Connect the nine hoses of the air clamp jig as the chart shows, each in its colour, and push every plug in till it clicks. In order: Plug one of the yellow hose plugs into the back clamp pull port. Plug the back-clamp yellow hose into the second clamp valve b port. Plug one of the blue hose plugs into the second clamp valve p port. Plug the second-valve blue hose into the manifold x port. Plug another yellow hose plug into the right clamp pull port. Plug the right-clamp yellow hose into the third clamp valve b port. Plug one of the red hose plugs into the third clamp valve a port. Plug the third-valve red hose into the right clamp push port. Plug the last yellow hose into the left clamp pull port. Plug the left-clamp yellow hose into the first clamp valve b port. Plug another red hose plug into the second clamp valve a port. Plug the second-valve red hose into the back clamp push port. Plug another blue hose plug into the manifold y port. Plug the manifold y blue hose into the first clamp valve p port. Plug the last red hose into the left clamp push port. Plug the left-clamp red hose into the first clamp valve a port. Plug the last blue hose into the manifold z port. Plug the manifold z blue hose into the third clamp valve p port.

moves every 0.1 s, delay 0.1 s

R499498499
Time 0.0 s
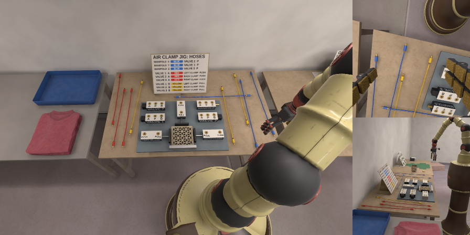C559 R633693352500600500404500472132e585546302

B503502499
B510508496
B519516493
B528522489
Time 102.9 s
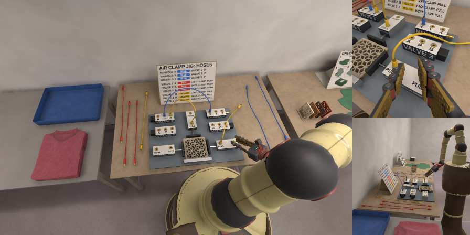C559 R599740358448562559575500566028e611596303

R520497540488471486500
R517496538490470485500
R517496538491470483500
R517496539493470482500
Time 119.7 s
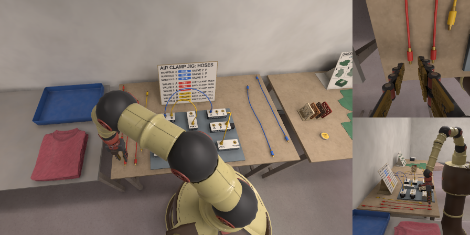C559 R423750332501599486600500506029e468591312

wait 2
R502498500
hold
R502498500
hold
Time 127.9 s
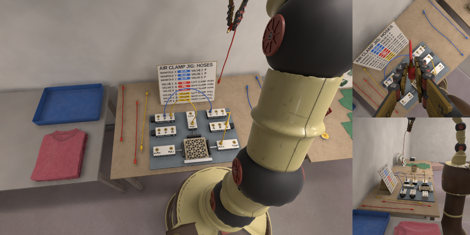C559 R566595419517596523579500438015e547529298

R554543518507506494500
R553545516507506494500
R551548514506506494500
R548550512506505494500
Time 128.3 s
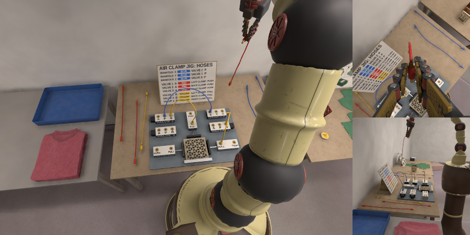C559 R591617427527592529573500431015e552533304

R545553511506505494500
R541556508506505494500
R536559504506506494500
R528563499506506493500
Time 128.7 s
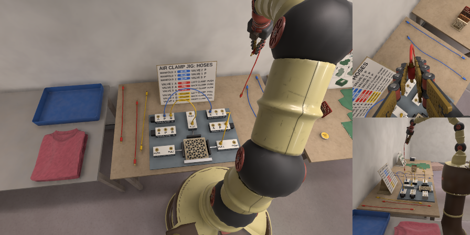C559 R606637430535588532568500426015e558539312

R520566494506505493500
R508567488506505493500
R497566481506505494500
R484563475505505494500
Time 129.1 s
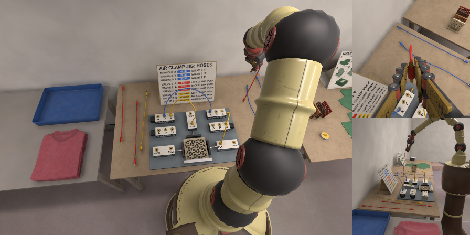C559 R611665427546581536562500421015e559548318

R475558471505505494500
R466553467505504494500
R460548465504504494500
R456544464503504495500
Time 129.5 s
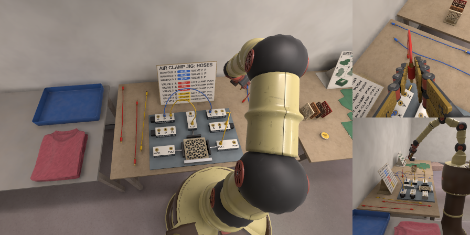C559 R599688415555575538556500417015e552560317

R455541465503503496500
R456543465502503497500
R458545465502503497500
R462549469
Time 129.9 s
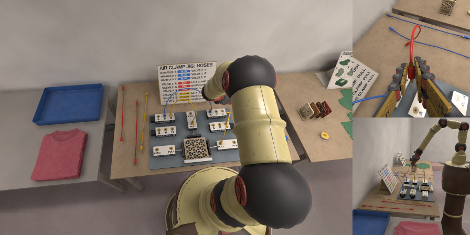C559 R579708400562569537552500415015e542571317

R468552473501501499500
R478555479
R487555485500501500500
R499549493
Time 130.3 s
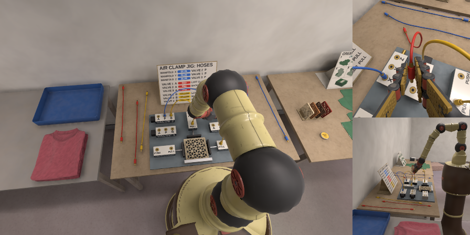C559 R571732392564568536550499414015e535587323

R507540500
R512528504501499501500
R513518505
R509507503
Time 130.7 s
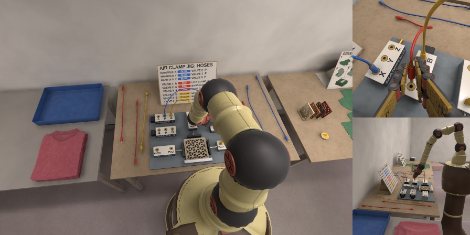C559 R574743393563568537551500414015e536599328

hold
hold
hold
hold
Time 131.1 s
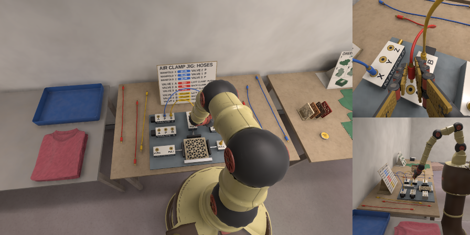C559 R575743394563568537551500414015e537599328

hold
R496507498
R493514496
R493517496
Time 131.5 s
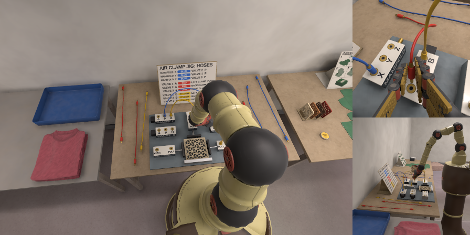C559 R573747394563568537551500414015e535602330

R497512499
R499506499
hold
hold
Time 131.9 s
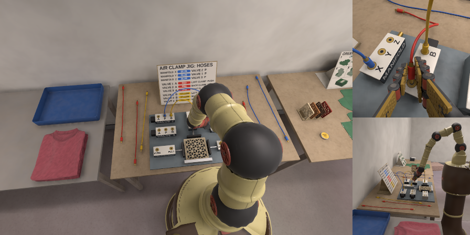C559 R573750393563568537551500414015e535605330

hold
R500501498
R498502496
R495501494
R492500492
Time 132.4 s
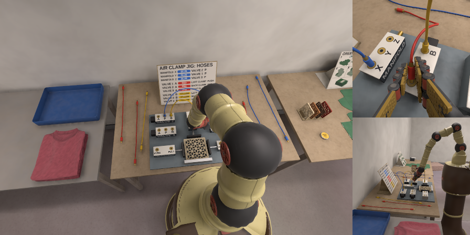C559 R572750393564567538551500414015e533606330

R490500490
R490502490
R492505492
R495508493
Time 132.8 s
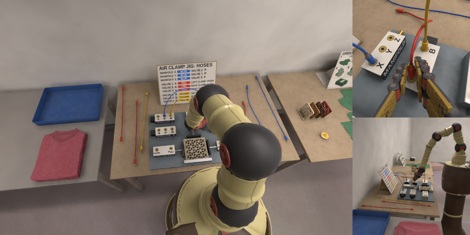C559 R569750392563567538551501414015e531606330

R499508495
R502509496
R503510497
R503508497
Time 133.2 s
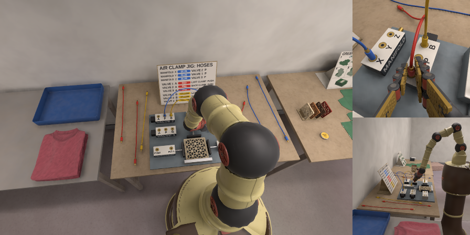C559 R568752392564567538551501414015e531607330

hold
hold
R502502498
R501498500
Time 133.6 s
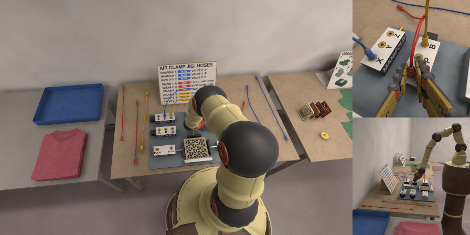C559 R569752392564567538551500414015e532607331

R501497500
hold
hold
hold
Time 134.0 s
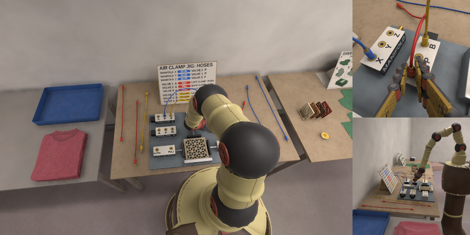C559 R568752391563569537551500414015e532606330

hold
R501496500
hold
R500495500
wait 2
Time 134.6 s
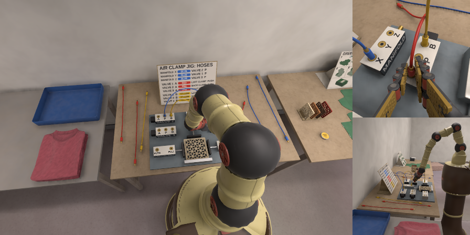C559 R568752391563569537551500414015e532606329

R501498499500500500500
hold
hold
hold
R501499499500500500500
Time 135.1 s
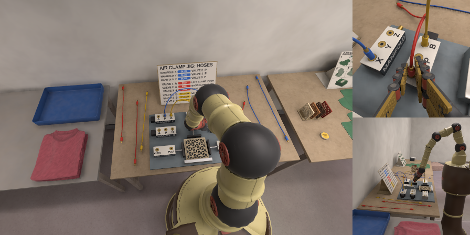C559 R569752391562569537551500414015e532606330

hold
hold
hold
R501499499500500500514
R501499499500500500513
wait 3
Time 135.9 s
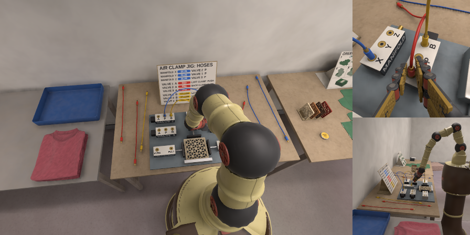C559 R569752391562569536551500414024e532606330

hold
R498495498
R491484494501500499500
R483471490
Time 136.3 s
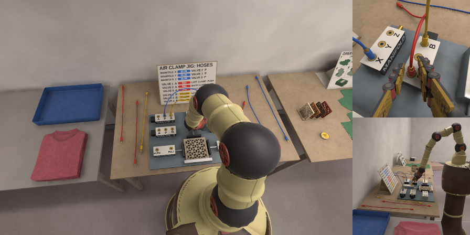C559 R567749390563569537551500414028e531604329

R477460485
R477455486500501500500
R487459492499503501500
R500466502499507502500
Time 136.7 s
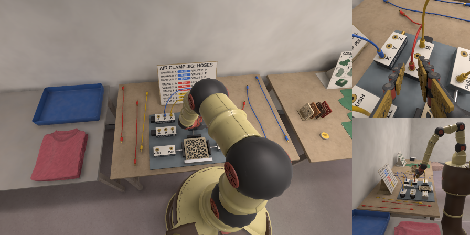C559 R559733386563569537550501413028e527589323

R515476518497513504500
R523482531496520506500
R527489538496527509500
R526493537497531511500
